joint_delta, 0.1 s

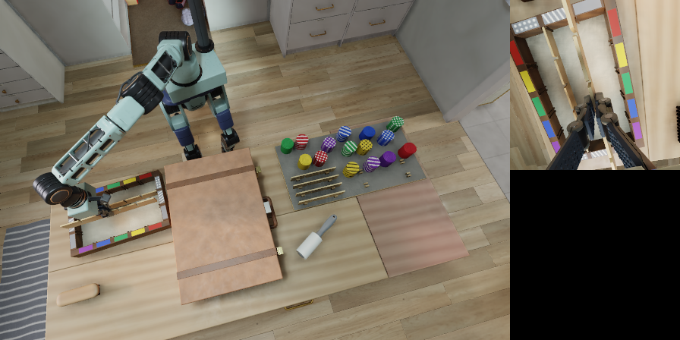R joints 25 65 -56 53 49 82 31, 484 -475 165, 0 1 -100, 99 -13 0, 4. Torso joints 426. Base. Camera 918 -81 1116, -34 16 -93, 43 90 -1

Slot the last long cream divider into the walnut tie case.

R503529498519524465478496 B500500500
